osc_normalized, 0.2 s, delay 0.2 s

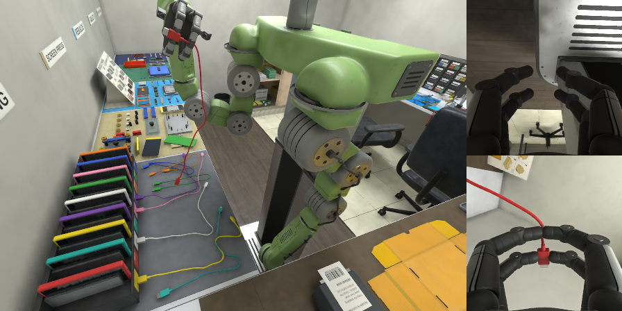R 301 -17 1401, 7 98 -16, -42 17 89, 0, tips 18 -7 130, 18 4 131, -18 13 130, -18 -15 129. L 18 197 462, -27 0 -96, 0 -100 0, 30, tips 18 23 147, 18 -23 147, -18 -23 147, -18 23 147. Base. Camera 379 489 1495, -29 -72 -63, -94 34 4

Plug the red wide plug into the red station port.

[0.000, 0.000, 0.000, 0.000, 0.000, 0.000, 1.00, 0.000, 0.000, 0.000, 0.000, 0.000, 0.000, 0.000, 0.000, 0.000, 0.000, 0.000, 0.000, 0.000, 0.000, 0.000, 0.000, 0.000, 0.000, 0.52, 0.000, 0.000, 0.000, 0.000, 0.000, 0.000, 0.000, 0.000, 0.000, 0.000, 0.000, 0.000, 0.000, 0.000, 0.000]
